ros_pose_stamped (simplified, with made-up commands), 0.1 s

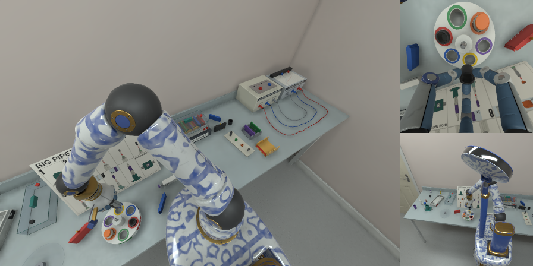R 328 329 927, 1 -1 -100, 78 63 0, 24, tips 0 -18 146, 18 11 146, -18 10 146. Base. Camera 5 112 1597, 53 -32 -78, -52 -86 0
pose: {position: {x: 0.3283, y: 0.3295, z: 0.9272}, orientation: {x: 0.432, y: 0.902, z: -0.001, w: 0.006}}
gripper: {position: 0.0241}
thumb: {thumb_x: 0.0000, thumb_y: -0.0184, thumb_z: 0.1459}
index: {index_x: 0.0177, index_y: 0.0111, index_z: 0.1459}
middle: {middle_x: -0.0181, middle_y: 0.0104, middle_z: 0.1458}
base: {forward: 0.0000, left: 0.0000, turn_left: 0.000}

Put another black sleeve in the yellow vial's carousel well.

pose: {position: {x: 0.3260, y: 0.3435, z: 0.9131}, orientation: {x: 0.432, y: 0.902, z: 0.003, w: 0.006}}
gripper: {position: 0.0092}
thumb: {thumb_x: 0.0000, thumb_y: -0.0074, thumb_z: 0.1409}
index: {index_x: 0.0021, index_y: 0.0035, index_z: 0.1379}
middle: {middle_x: -0.0022, middle_y: 0.0015, middle_z: 0.1377}
base: {forward: 0.0000, left: -0.0001, turn_left: 0.000}
